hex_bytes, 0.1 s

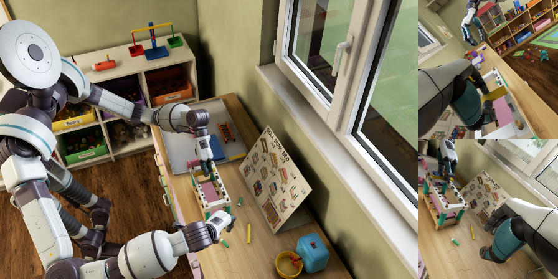R -16 1290 774, 9 99 12, 62 -15 77, 40, tips 22 28 153, 33 88 154, 9 88 154. L -81 1364 1134, 5 97 -22, -29 23 93, 7, tips 24 -38 133, 27 -75 135, 9 -55 80. Base. Camera 1564, -3 71 70, 100 5 0

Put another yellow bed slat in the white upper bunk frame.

800800800800800800AA08008008008008008008008008007EC6DF86C81B7F07FCFFF800800800800800800800800800800800800
